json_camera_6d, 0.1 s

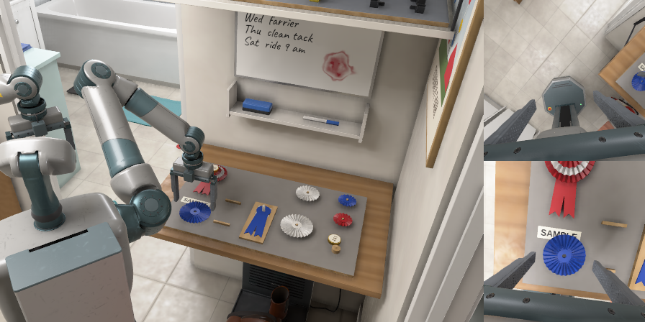R -165 143 1600, -3 81 59, 95 21 -25, 128. L -555 11 1312, -3 81 58, 85 -29 44, 128. Base. Camera 1118, 3 -81 -58
{"right": {"position": [-0.165, 0.143, 1.600], "rotation": [0.323, -0.548, 0.772, 0.946, 0.210, -0.247], "gripper": 0.128}, "left": {"position": [-0.555, 0.011, 1.312], "rotation": [-0.522, -0.508, 0.685, 0.852, -0.287, 0.437], "gripper": 0.128}, "base": [0.000, 0.000, 0.000]}

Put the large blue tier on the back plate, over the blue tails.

{"right": {"position": [-0.166, 0.164, 1.617], "rotation": [0.322, -0.549, 0.772, 0.946, 0.210, -0.246], "gripper": 0.128}, "left": {"position": [-0.555, 0.011, 1.312], "rotation": [-0.522, -0.507, 0.685, 0.852, -0.287, 0.437], "gripper": 0.128}, "base": [0.000, 0.000, 0.000]}
